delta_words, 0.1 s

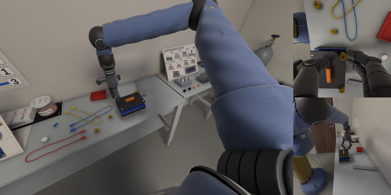R -201 468 531, 0 100 0, -46 0 89, 24, tips 0 -24 177, 15 23 178, -15 23 179. Base. Camera 591, 0 66 75, 100 0 0

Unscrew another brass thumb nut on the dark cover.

R right 0 tipaway 0 close 3t500503500i500498500m500496500 B500500500
